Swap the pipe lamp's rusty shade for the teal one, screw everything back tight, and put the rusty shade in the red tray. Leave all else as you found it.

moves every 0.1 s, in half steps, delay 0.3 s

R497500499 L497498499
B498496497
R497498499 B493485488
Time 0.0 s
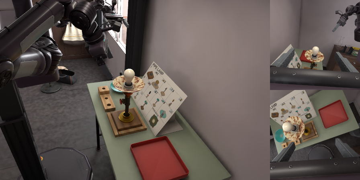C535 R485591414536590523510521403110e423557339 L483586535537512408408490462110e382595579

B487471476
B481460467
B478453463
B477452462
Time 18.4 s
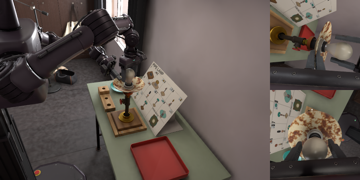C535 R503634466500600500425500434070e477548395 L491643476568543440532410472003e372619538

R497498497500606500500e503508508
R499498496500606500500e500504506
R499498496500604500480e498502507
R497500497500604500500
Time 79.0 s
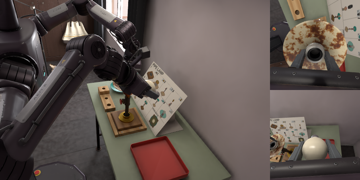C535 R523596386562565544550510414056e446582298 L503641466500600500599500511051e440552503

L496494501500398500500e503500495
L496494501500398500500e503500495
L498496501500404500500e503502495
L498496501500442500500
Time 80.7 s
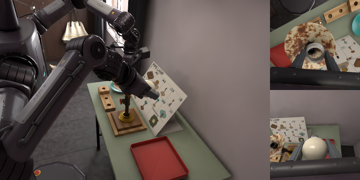C535 R523596386562564545550511414056e446582298 L502631471500600500519500598051e435545502

L483502558500536500500
L483502558500538500500
L485504556500538500500
L485506556500536500500
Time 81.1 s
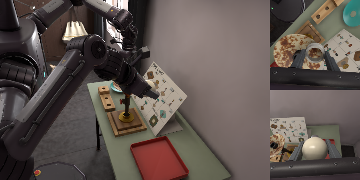C535 R523596386562565544550510414056e446582298 L499632484500600500546500589051e430543509

L487510555500536500500e489510523
L487514551500538500500e492520526
L488520546500538500500e494522525
L489524544502538499500e495526525
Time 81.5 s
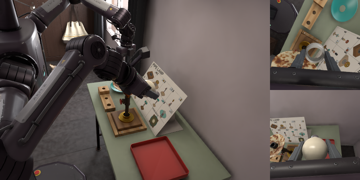C535 R523596386562565544550511414056e446582297 L496633497500600500570500572051e425542514

L487532538502538499500
L490538533500536500500e499526517
L492548528500536500500e504534520
L493556523499538498500e508540518
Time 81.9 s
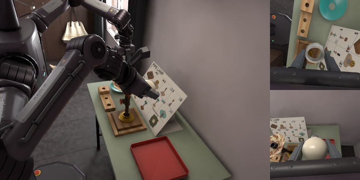C535 R523596386562565544550510414056e446582298 L494638507500600500588500548051e423547521

L495566516499538498500e510548518
L494576508500536500500e516560516
L497584503500536500500e518562511
L498588501499538498500e519562506
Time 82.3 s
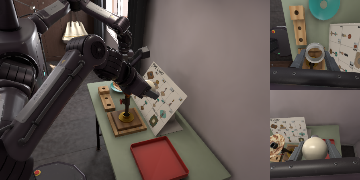C535 R523596386562565544550510414056e446582297 L493650512500600500598500521051e423553525

L498588501499538498500e516566505
L496588501501536497500
L496590501500536500500e519556494
L497588499500538500500e520560491
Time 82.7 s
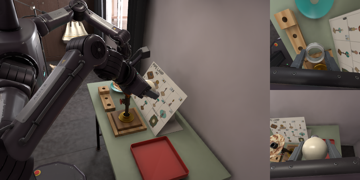C535 R523596386562565544550510414056e446582298 L493670513500600500600500492051e426567528

L497588499499538498500e520554485
L498586501499536498500e519554481
L498578501501532497500e517556482
L496570501502524499500e514550479
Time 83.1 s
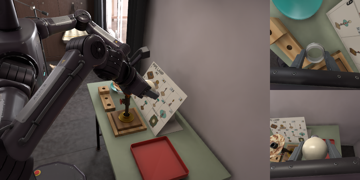C535 R523596386562565544550510414056e446582297 L493690513499600500593501463051e430580527

L496554501500514500500
L496538501499504498513
L496520499499500498500
L498504501
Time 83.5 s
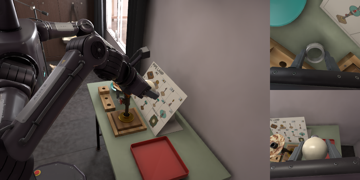C535 R523596386562565544550510414056e446582298 L493707513499600500583501444051e433591523

hold
hold
hold
L498472501
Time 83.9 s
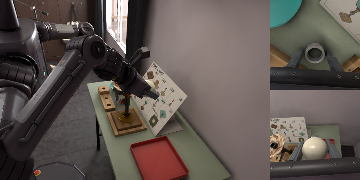C535 R523596386562565544550510414056e446582298 L493711513500600500582500443064e434595522

L496444499500500500466
L494420496496500495500
L491406490490502489500
L484406484484504482500
L480418477477504476500
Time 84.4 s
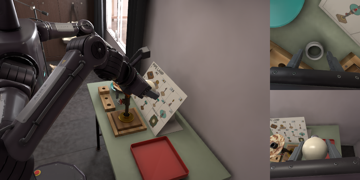C535 R523596386562565544550511414056e446582298 L493705513500600500583500444064e433591524

L479428475474504473500e412478552
L479436475474504473500e413482543
L480438473476504472500e415494535
L480438473476504472500e411508529
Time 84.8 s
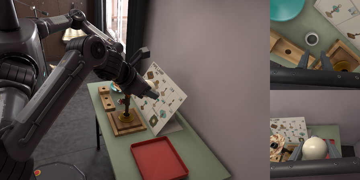C535 R523596386562565545550511414056e446582297 L490686509514598489580482443030e417581537

L479436473476504472500e409510524
L477438476476504472500
L479436475476502472500
L479436473478502471500
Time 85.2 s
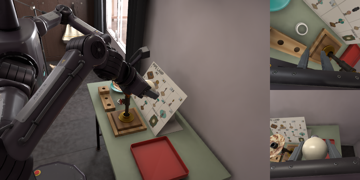C535 R523596386562565544550510414056e446582297 L486671503534589471571455446030e396579545

L479436473478504471500
L479436475478504471500
L480434473478502471500
L486436469478502471500
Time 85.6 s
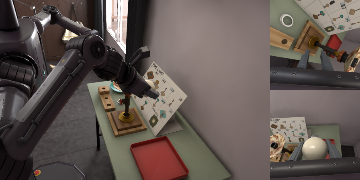C535 R523596386562565544550510414056e446582298 L481657498551574456558432455030e376582548

L506450456479502475500
L530468444486502482500
L545494445492502490500
L548514453e576494513
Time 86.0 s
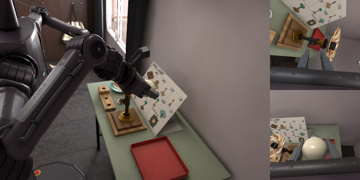C535 R522596386562565544550510414056e446582298 L478643491564553444540415466030e361585546

L540520462
L530518471
L513510483
L501502496
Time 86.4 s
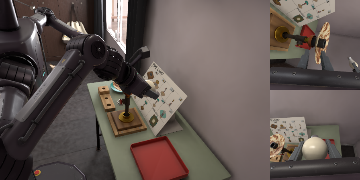C535 R523596386562565544550510414056e446582298 L487641480567543440532410472030e372584547

hold
L496500501500500500470
hold
hold
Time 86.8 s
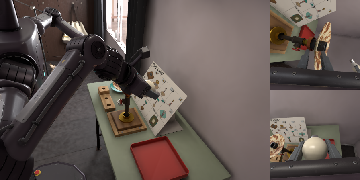C535 R523596386562565544550510414056e446582298 L491643476568543440532410472030e380584548

L497498499
hold
hold
hold
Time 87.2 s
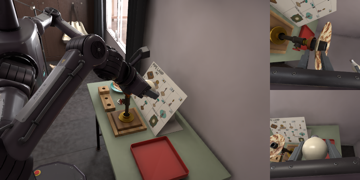C535 R523596386562565544550510414056e446582298 L491643476568543440532410472028e380584548

hold
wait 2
L498478501
L498458501
L498450501
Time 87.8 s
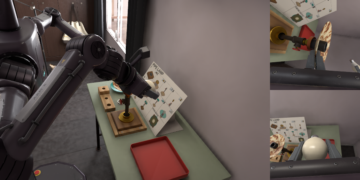C535 R523596386562565544550510414056e446582298 L491643476568543440532410472003e380584548

L501450496
L513460470500496500500
L527472443501494504500
L539490420504492505500e592482491
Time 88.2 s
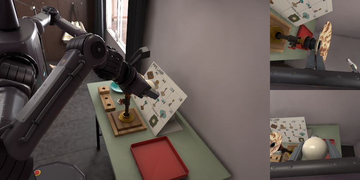C535 R523596386562565544550510414056e446582298 L491635476568543440533410472003e378583548

L544502410504490505500e615478477
L545508407504490505500
L543512408504490507500
L542520410504490507500
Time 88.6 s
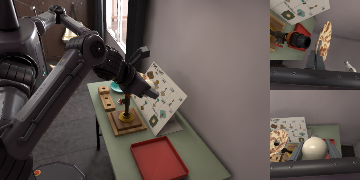C535 R523596386562565544550510414056e446582298 L499631462569547445537412471003e390580547

L543526412504490505500
L541536415504490505500e605504423
L540544417504490507500e596508416
L539550420504490507500
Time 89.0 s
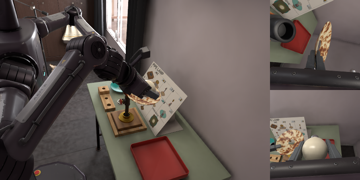C535 R523596386562565544550510414056e446582298 L509635442570553452545415471003e416577537

L538554422504490507500
L536554425504488507500
L536552429504488505500
L529544440503492503500e535532415
